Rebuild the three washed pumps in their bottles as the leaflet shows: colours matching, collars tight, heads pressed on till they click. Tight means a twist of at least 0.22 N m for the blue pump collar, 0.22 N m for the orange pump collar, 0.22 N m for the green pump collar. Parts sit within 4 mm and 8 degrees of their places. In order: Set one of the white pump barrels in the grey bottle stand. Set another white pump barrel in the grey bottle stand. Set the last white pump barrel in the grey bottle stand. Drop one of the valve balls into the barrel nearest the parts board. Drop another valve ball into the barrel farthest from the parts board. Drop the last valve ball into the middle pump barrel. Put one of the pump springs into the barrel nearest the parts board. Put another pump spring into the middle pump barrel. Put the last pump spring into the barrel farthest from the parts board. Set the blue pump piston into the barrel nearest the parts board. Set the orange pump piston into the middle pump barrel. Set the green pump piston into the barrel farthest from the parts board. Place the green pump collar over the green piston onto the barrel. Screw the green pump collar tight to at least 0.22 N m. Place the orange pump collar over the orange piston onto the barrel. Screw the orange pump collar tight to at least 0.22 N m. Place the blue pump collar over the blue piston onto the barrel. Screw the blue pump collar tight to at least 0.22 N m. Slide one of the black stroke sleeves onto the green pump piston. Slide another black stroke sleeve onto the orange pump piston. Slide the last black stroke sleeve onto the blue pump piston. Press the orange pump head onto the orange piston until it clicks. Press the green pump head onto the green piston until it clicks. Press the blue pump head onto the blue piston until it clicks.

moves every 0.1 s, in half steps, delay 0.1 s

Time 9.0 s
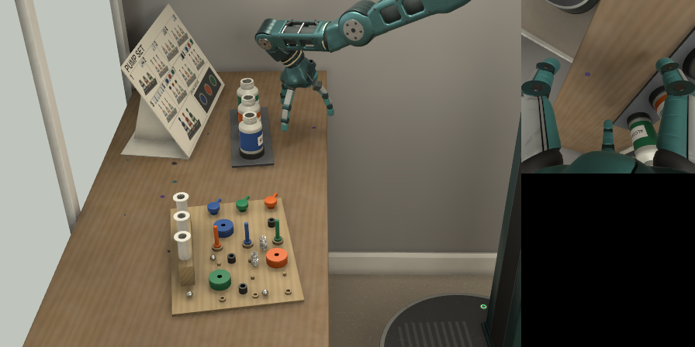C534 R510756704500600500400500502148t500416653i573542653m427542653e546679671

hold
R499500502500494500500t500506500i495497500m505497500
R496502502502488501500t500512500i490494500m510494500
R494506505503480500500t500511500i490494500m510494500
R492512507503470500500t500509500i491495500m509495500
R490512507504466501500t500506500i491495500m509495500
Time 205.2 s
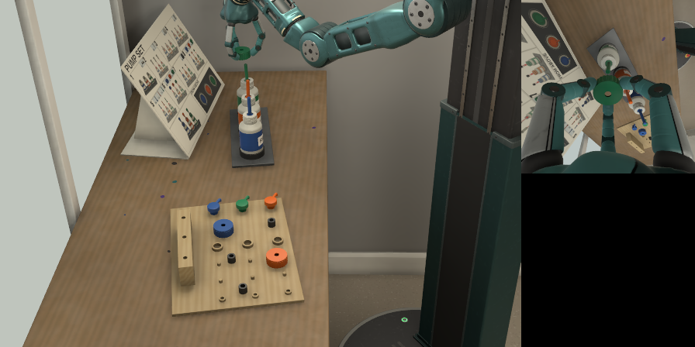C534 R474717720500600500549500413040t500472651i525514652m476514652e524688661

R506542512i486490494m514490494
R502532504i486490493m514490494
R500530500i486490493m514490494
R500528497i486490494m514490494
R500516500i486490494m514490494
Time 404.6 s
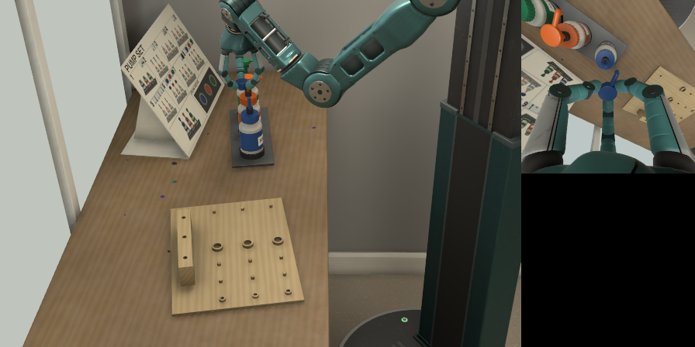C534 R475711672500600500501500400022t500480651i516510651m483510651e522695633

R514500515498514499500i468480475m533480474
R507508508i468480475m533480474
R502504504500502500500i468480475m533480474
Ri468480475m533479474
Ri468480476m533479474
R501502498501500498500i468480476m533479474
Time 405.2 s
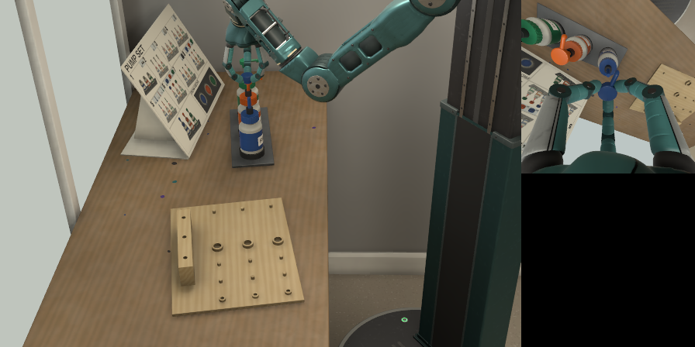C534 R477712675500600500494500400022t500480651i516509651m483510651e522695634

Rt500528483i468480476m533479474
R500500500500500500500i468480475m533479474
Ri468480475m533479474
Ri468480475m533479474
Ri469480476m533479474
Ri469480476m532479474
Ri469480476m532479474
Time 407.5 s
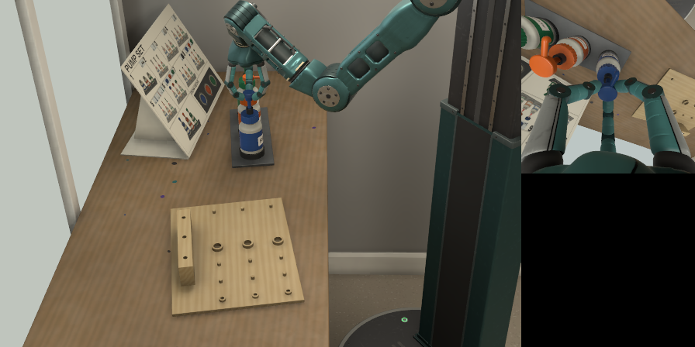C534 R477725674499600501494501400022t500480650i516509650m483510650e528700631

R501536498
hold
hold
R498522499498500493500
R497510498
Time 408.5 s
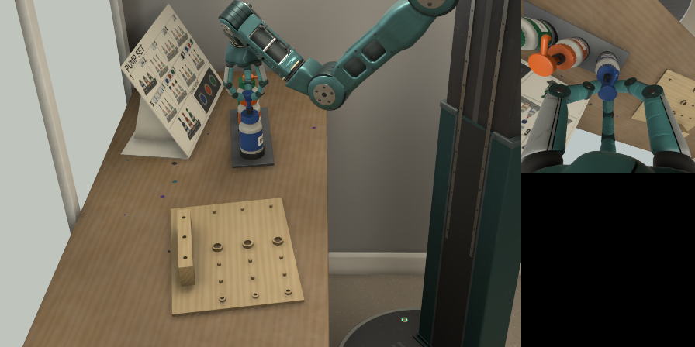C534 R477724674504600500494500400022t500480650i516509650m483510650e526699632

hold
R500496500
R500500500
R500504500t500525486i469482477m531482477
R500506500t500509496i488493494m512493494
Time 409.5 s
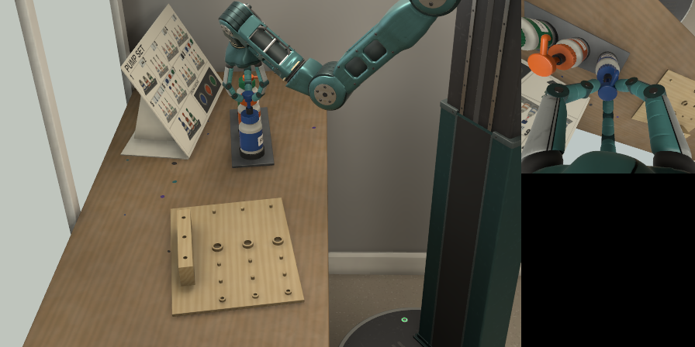C534 R477725675504600501494501400028t500477651i519511651m481511651e526699632

hold
hold
Rt500499501i503501501m498501501
Rt500498502i503502502m497502502
Rt500497502i503502502
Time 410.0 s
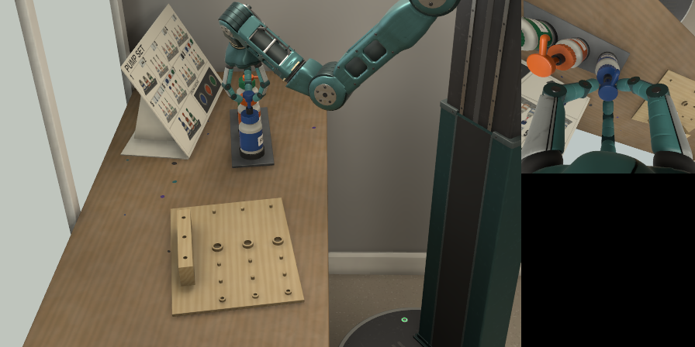C534 R477725674504600501494501400034t500475651i522513651m478512651e526699632

Rm497502501
R501496498i502501500
R501482498
R499466502t500497500i503502500m498501500
R498448509t500491500i507504500m493504500
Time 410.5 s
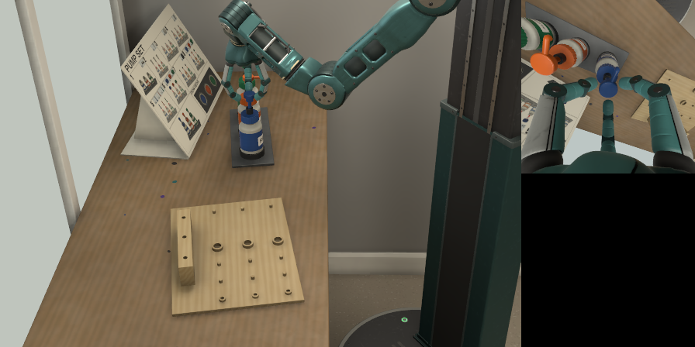C534 R477722674504600501494501400039t500472652i524514652m476514652e525699632

R496434519500498503500t500486500i512507500m488507500
R493434532499498504500t500485500i513508500m487508500
R492442541499498504500
R496456532
R501472516499500502500
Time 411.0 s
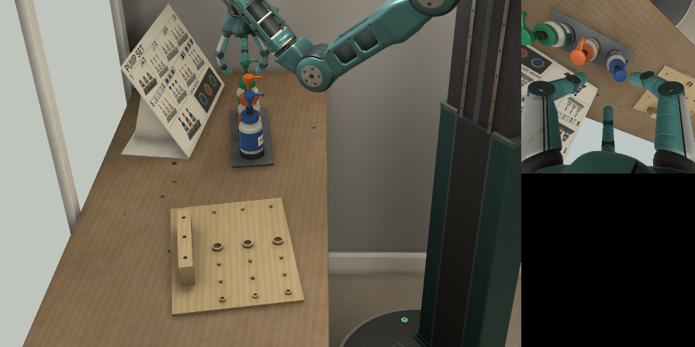C534 R475705682501600500496500400073t500455652i539522652m461522652e519689639

R504484505499502502500
R502490501
hold
hold
hold
R500500500
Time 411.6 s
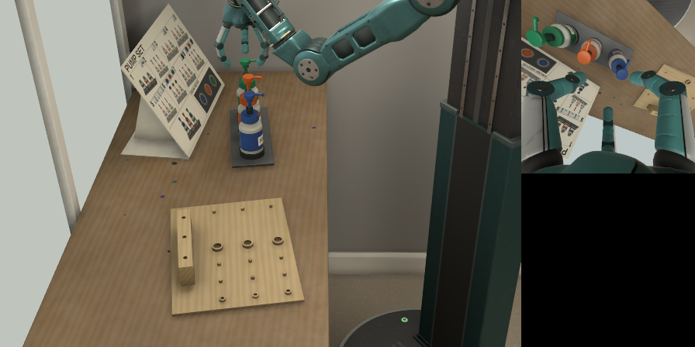C534 R475703683500600500495500400074t500454652i539523652m461523652e518688641

hold
hold
hold
hold
hold
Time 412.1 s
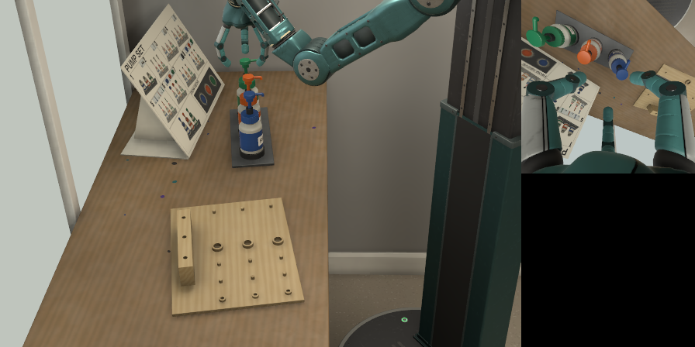C534 R475703683500600500495500400074t500454652i539523652m461523652e518688641

hold
hold
hold
hold
hold
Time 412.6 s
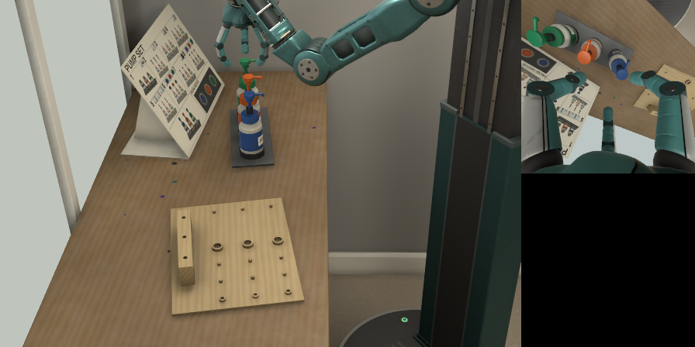C534 R475703683500600500495500400074t500454652i539523652m461523652e518688641

done
